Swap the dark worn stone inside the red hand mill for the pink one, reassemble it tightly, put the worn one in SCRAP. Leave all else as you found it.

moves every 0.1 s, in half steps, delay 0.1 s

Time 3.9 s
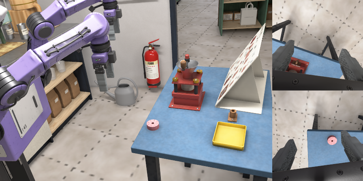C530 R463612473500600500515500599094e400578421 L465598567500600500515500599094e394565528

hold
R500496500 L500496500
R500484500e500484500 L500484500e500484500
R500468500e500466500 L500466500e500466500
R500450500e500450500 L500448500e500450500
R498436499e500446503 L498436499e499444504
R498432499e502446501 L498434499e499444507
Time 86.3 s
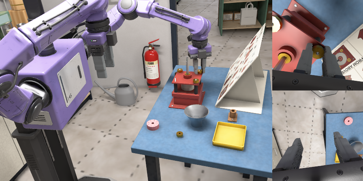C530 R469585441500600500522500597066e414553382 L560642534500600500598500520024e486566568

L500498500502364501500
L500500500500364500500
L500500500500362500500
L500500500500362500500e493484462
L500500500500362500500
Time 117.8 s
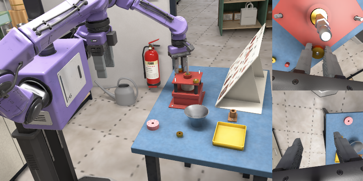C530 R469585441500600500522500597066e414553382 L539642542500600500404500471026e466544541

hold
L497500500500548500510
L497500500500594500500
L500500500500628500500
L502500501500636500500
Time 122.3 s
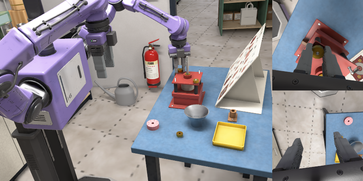C530 R469585441500600500522500597066e414553382 L539642543500600500599500514024e472558585

L498500499500364500500
L498500499500362500500e490464441
L498500499500362500500
L498500499500362500500
L498500499500364500500
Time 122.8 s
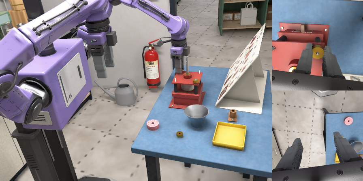C530 R469585441500600500522500597066e414553382 L539641543500600500538500592024e470549573

L498500499500364500500
L498500499500364500500e493484432
L498500499500362500500
L498500499500362500500
L498500499500364500500
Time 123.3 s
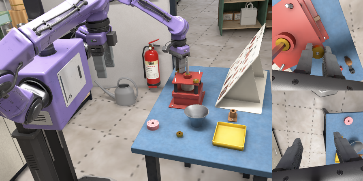C530 R469585441500600500522500597066e414553382 L539641542500600500440500580024e468544558

L498500499500364500500
L498500499500364500500
L498500499502370501500
L498500499502410501500
L498500499502454501500
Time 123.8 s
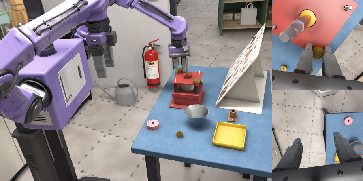C530 R469585441500600500522500597066e414553382 L539641542500600500400500490024e466544543

hold
L498500499500498500500
hold
hold
L498500499500546500512e503496530
L498500499500594500500
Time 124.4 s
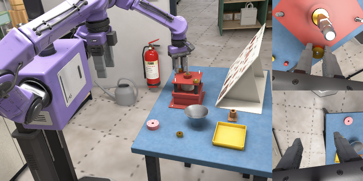C530 R469585441500600500522500597066e414553382 L539641542500600500405500470024e466544540

L500500500500628500500
L500500503500636500500
L502500501500638500500
L500500500500638500500
L500500500500638500500
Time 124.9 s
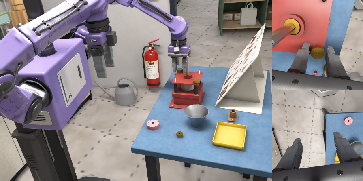C530 R469585441500600500522500597066e414553382 L539641542500600500409500542036e467543552

L500498500500636500500e509514574
L500498500500636500500
L500500500500636500500
L500500500500636500500
L500500500500636500500e512534569
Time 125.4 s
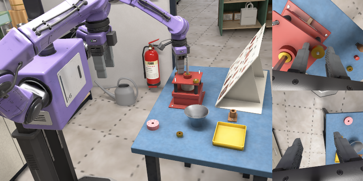C530 R469585441500600500522500597066e414553382 L539641542500600500500500600036e469546567

L500500500500636500500
L500500500500636500500
L499500502500636500500
L500500500500638500500e511544555
L500500500500638500500
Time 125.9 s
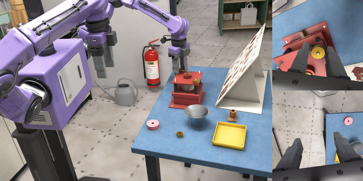C530 R469585441500600500522500597066e414553382 L539641542500600500586500551036e471554581

L500500500500636500500
L502500501500636500500
L500500500500636500500e510546538
L500500500500636500500
L500500500500636500500
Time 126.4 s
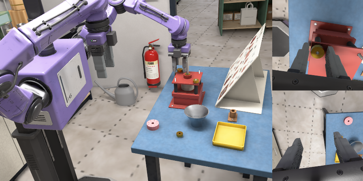C530 R469585441500600500522500597066e414553382 L539641542500600500588500452036e474564590

L500500500498636499500
L500500500498638499500
L500500500500638500500e507540522
L500500500500630500500
L500500500500590500500
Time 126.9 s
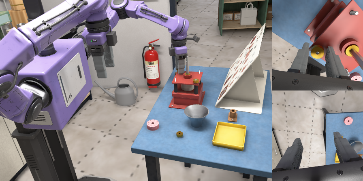C530 R469585441500600500522500597066e414553382 L539641542500600500504500400036e475572596

L500500500500546500500
hold
hold
hold
L500500500500454500464
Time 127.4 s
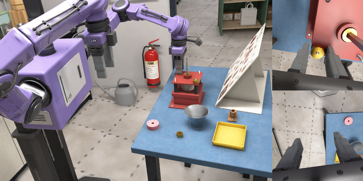C530 R469585441500600500522500597066e414553382 L539641542500600500464500407036e476575597

L500500500500408500500
L500500500500372500500e492470488
L498498499500364500500
L498498499500364500500
L498498499500364500500
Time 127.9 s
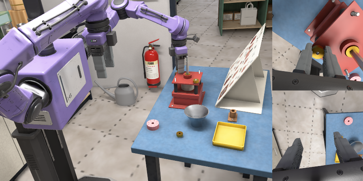C530 R469585441500600500522500597066e414553382 L539642542500600500526500404025e475571595

L498498499500362500500e491460474
L498498499500362500500
L498498499500362500500
L498498499500364500500e490456462
L498498499500362500500
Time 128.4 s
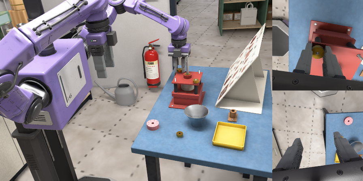C530 R469585441500600500522500597066e414553382 L539641542500600500596500473025e473562589

L498500499500362500500
L498500499502362501500e491458447
L498500499502364501500
L498500499502364501500
L498500499500364500500
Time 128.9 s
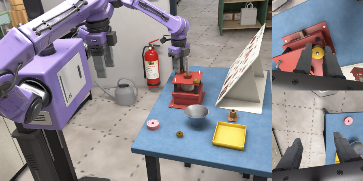C530 R469585441500600500522500597066e414553382 L539641543500600500572500569025e471553579

L498500499500362500500e490468435
L498500499500362500500
L498500499502364501500
L498500499502364501500
L498500499502364501500
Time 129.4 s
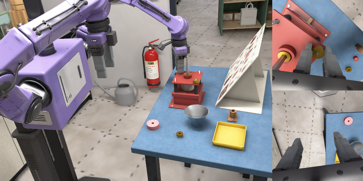C530 R469585441500600500522500597066e414553382 L539641542500600500477500597025e468545564

L498500499502362501500e493490432
L498500499502364501500
L498500499502364501500
L498500499502364501500
L498500499502370501500
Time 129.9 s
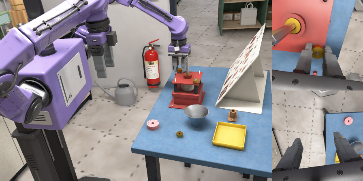C530 R469585441500600500522500597066e414553382 L539641542500600500405500531025e467543549

L498500499502408501500
hold
hold
hold
hold
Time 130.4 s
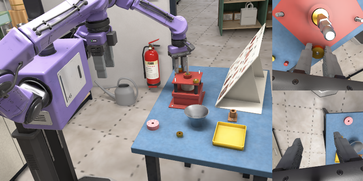C530 R469585441500600500522500597066e414553382 L539641542500600500405500470025e466544540

L498500499500546500511
L498500499500592500500
L498500499500628500500
L500500503499638502500e507500575
L500500503499638502500
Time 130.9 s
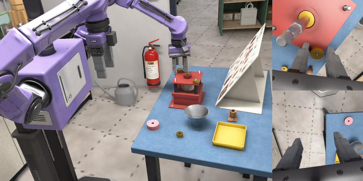C530 R469585440500600500522500597066e414553382 L538641542500600500401500512036e466543546

L502498501500638500500
L500498500500636500500
L498498499500636500500
L500500500500636500500e509520574
L500500500500636500500
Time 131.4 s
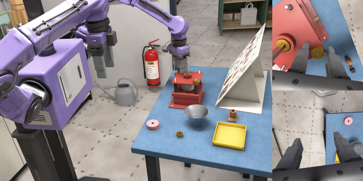C530 R469585441500600500522500597066e414553382 L538641542500600500460500592036e468545561

L502500501500636500500
L500500500500636500500
L501500498500638500500
L500500500500638500500e513540564
L500500500500636500500
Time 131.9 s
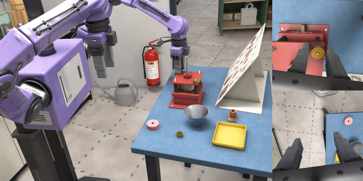C530 R469585441500600500522500597066e414553382 L539641542500600500558500581036e470551576

L500500500500636500500
L500500500500636500500e512546550
L500500500500636500500
L500500500500636500500
L500500500500636500500
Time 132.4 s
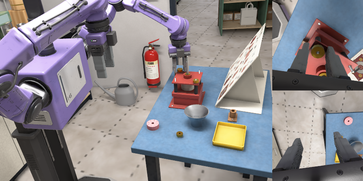C530 R469585441500600500522500597066e414553382 L539641542500600500600500492036e473560588

L500500500500638500500e509546532
L500500500500638500500
L500500500500636500500
L500500500500636500500
L500500500500636500500
